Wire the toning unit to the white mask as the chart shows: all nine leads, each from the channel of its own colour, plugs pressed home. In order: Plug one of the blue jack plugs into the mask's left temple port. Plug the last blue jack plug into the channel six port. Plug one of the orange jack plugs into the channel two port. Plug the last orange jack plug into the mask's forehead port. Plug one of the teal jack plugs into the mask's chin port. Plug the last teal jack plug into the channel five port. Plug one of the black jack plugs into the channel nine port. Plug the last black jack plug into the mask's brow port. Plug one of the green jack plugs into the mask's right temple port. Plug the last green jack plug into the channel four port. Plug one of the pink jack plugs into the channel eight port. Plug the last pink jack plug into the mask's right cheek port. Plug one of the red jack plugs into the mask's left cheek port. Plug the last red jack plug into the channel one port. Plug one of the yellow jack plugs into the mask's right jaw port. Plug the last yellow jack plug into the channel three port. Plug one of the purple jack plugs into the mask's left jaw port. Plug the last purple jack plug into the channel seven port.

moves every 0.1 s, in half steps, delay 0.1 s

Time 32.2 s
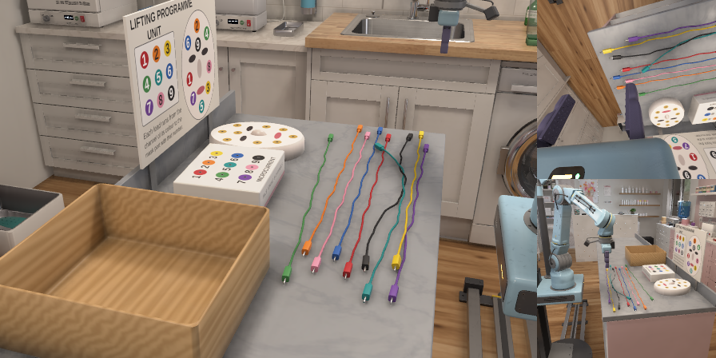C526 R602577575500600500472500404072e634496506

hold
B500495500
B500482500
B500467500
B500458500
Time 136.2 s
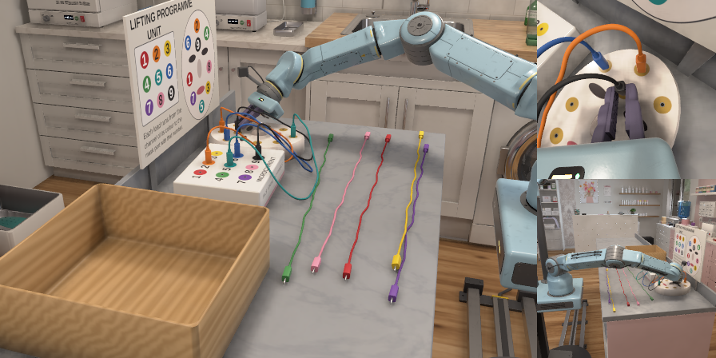C526 R481624578430555454445500584011e591571580

hold
hold
hold
R500508500
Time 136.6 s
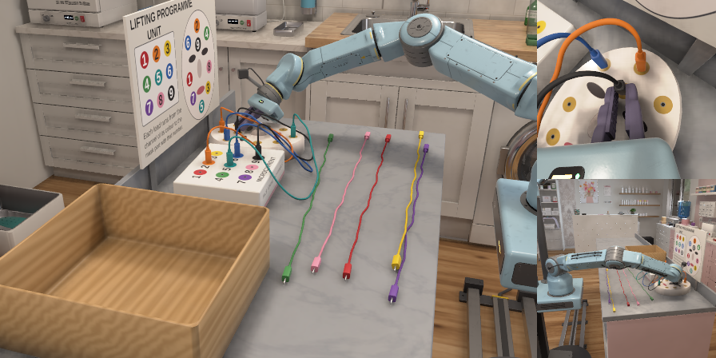C526 R481625578430555454445500584011e591571580

R500498500e500496500
R500496500
hold
hold
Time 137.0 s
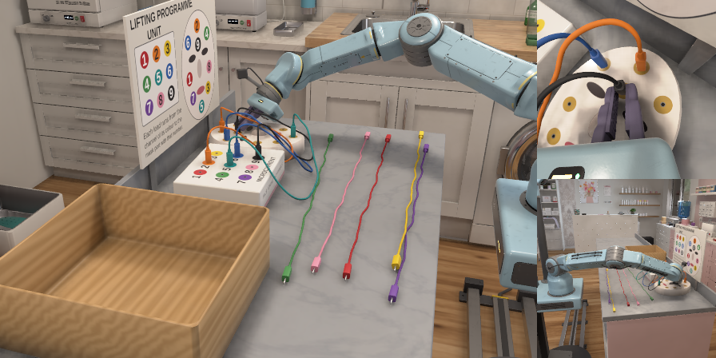C526 R481625578431557455445500584011e591570580

R500498500500500500510
R500500500500500500509
R499502503
R500502504
R504496507
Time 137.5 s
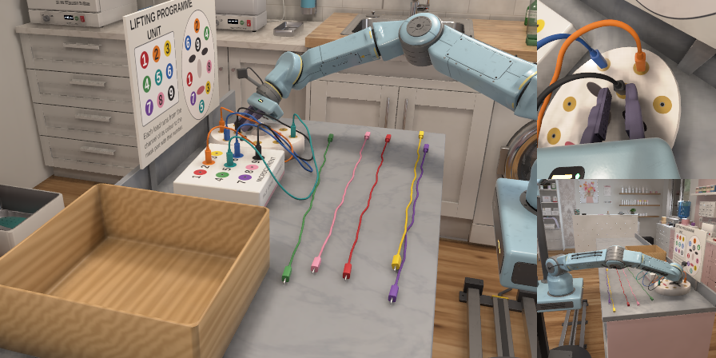C526 R481625578431557455445500583020e591571580

R509488509
R513482509501498497500
R518474509505494493500
R526454512515484481500
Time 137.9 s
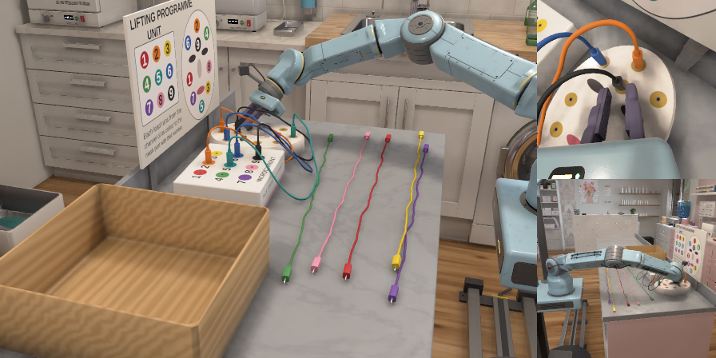C526 R483622580433558454444500583020e592567580

R537434517524474468500
R562416516534470461500
R586412516540466458500
R610420515544464458500
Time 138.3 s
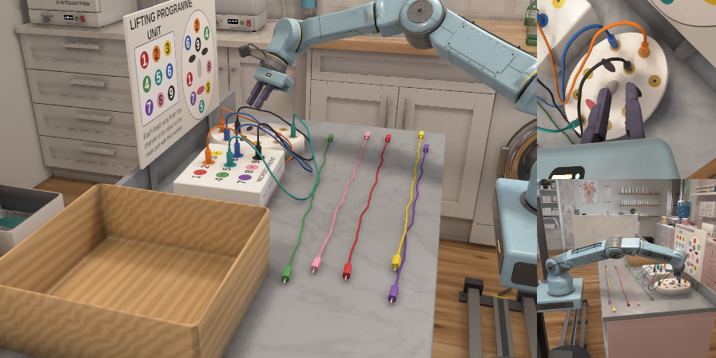C526 R494607584457580458429499570020e589551570

R619444510546466462500e540400460
R630470509548466465500
R628496510548466470500
R612540509551464472500
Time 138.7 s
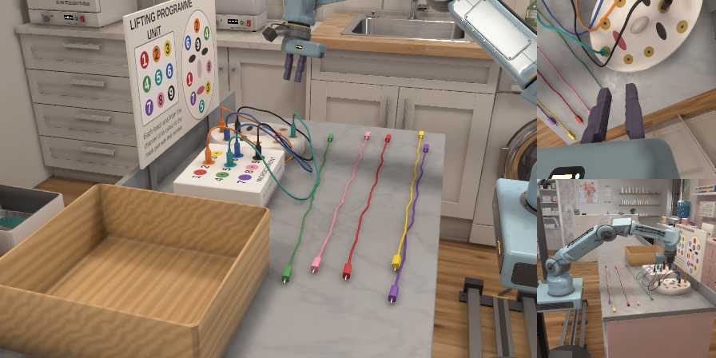C526 R519597586488598482413499550020e600530561

R596582508554464473500
R564604504556464477500e491474460
R536602500556464483500e467492456
R520588499556466488500e450500444
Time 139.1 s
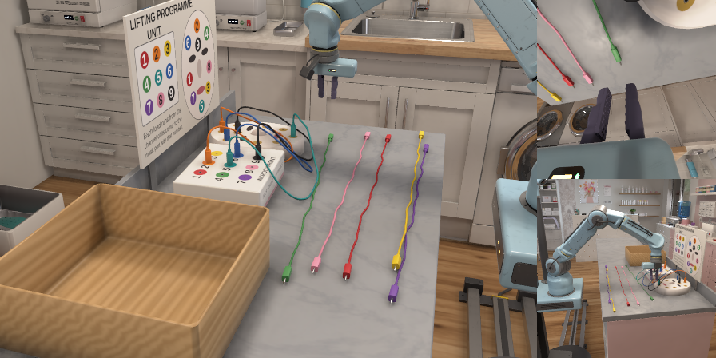C526 R537614588505598521403500524020e600522551

R510572497554468491500e442506437
R504548496542474495500
R500532496528480497500
R498516496515490499500
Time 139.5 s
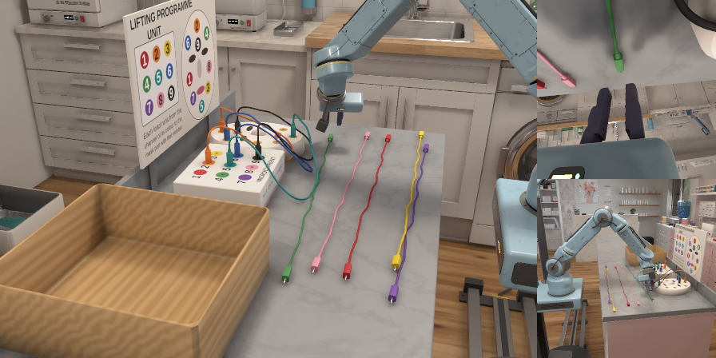C526 R539627587502584554400500503020e590524541

R501508497
hold
hold
R499510503496506500500
